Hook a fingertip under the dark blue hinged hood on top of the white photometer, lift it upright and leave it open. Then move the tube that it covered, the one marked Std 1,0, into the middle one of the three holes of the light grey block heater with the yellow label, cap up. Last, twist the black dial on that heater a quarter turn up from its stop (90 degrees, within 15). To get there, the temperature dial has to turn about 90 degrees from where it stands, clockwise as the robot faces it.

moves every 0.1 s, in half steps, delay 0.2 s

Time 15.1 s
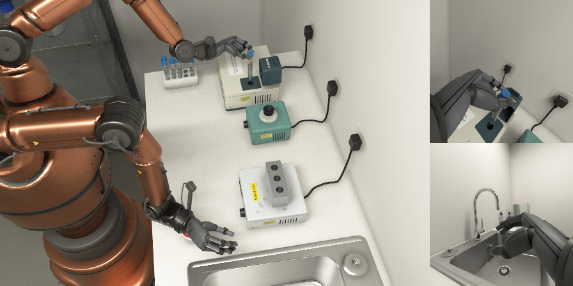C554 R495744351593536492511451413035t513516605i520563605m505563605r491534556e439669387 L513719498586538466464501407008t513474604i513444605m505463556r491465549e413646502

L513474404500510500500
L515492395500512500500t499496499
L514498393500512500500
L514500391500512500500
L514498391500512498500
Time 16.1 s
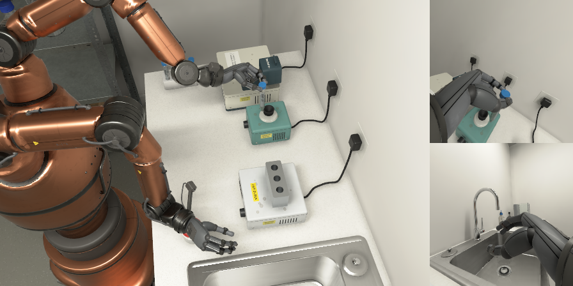C554 R495744351593536492511452413035t513516605i520563605m505563605r491534556e439669387 L520710447579537451447500415008t512474604i513444605m505463556r491465549e419646479

L514500391500512500500
L514498391500512500500
L512498394500512500500
L512500400500510500500
L512504408498510500500
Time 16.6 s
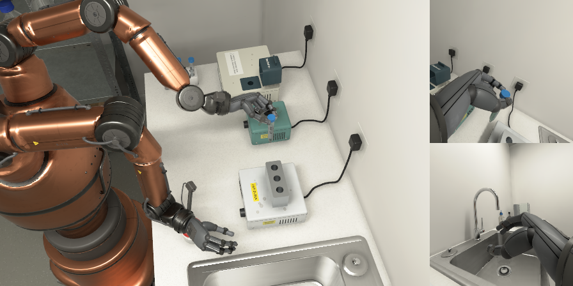C554 R495744351593536492511452413035t513516605i520563605m505563605r491534556e439669387 L524710415572537442437500422008t512474604i513444605m505463556r491465549e422656459

L509512432
L506518457
L501512479
hold
hold
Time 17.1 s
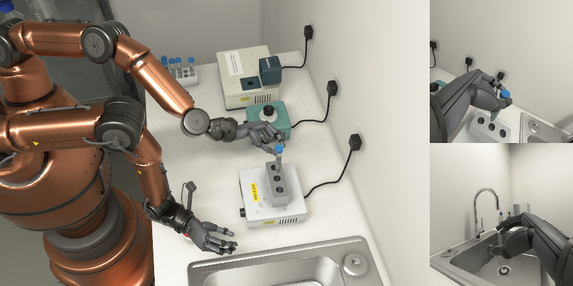C554 R495744351593536492511452413035t513516605i520563605m505563605r491534556e439669387 L527713396569537438433499426008t512474604i513444605m505463556r491465549e422666447

Lt502496499
hold
hold
hold
hold
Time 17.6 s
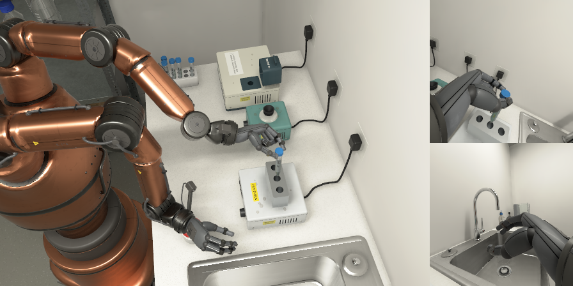C554 R495744351593536492511452413035t513516605i520563605m505563605r491534556e439669387 L527713396569537438433500426008t513474604i513444605m505463556r491465549e422666447

hold
hold
L500500500
L502508500502502500500
L502518500504502501500t499496499
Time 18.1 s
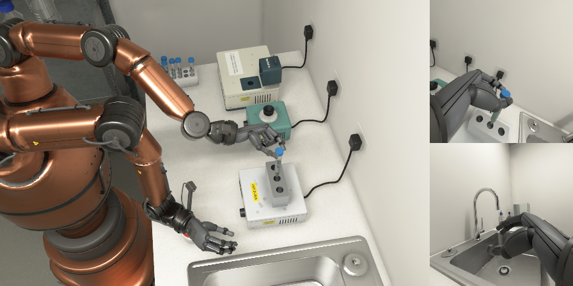C554 R495744351593536492511452413035t513516605i520563605m505563605r491534556e439669387 L527713396569537438433500426008t513474604i513444605m505463556r491465549e422666447

L500524500
L500524500
L500526500
L500532500
L500534500
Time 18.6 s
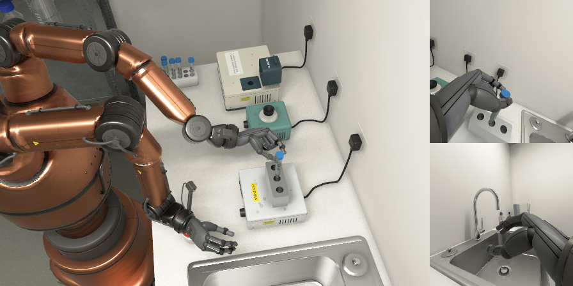C554 R495744351593536492511452413035t513516605i520563605m505563605r491534556e439669387 L527718396568539438432501426008t512474604i513444605m505463556r491465549e422670446

L498538500
L499536502
L499532502
L500518500
hold
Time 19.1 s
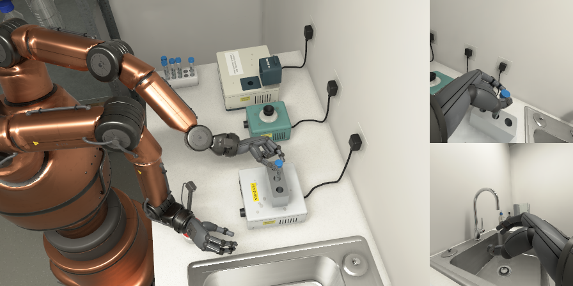C554 R495744351593536492511452413035t513516605i520563605m505563605r491534556e439669387 L527728396568539438432501426008t512474604i513444605m505463556r491465549e422678445

hold
hold
hold
Lt500498500i500502500
Lt501500500i500501500
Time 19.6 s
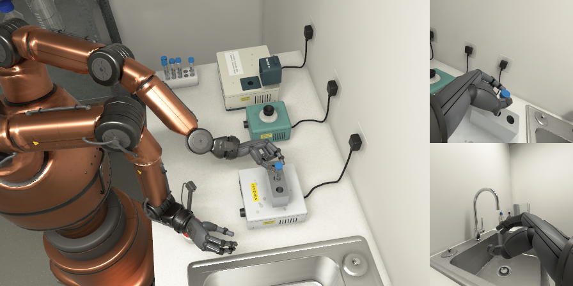C554 R495744351593536492511452413035t513516605i520563605m505563605r491534556e439669387 L527729396568539438432501426008t512474604i513444605m505463556r491465549e422679445

Lt500502500i500498500
Lt500504500i500496500
Lt500510500i500492500m500500502r500501502
Lm500500504r500501504
Li500497500m500500505r500501504
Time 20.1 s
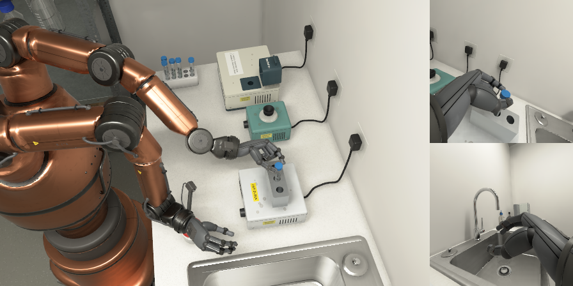C554 R495744351593536492511452413035t513516605i520563605m505563605r491534556e439669387 L527729396568539438432501426012t512477604i513441605m505463556r491465549e422679445

Lm500500504r500500504
hold
Lr500500502
Lm500500501
hold
